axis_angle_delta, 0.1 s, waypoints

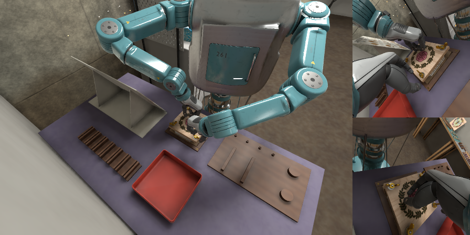R 326 -141 54, 3 -23 -97, -12 97 -23, 3, tips 15 32 124, 16 56 123, 6 44 75. L 451 -86 87, 0 0 -100, 61 79 0, 22, tips 15 -22 125, 15 -73 126, 6 -44 74. Base. Camera 830 -54 656, -61 -18 -77, -25 97 -3

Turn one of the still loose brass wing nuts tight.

right position: 0.0 -0.5 -0.8; rotation: -0.97 0.24 0.01 0.7; gripper: 0.9; thumb: 0.0 0.0 -0.1; index: -0.2 1.3 0.4; middle: -0.1 0.0 0.0
left position: 0.1 0.0 0.0; rotation: 0.99 0.11 0.06 0.2; gripper: 2.2; thumb: 0.0 0.0 0.0; index: 0.0 0.0 0.0; middle: 0.0 0.0 0.0
base: 0.0 0.0 0.0
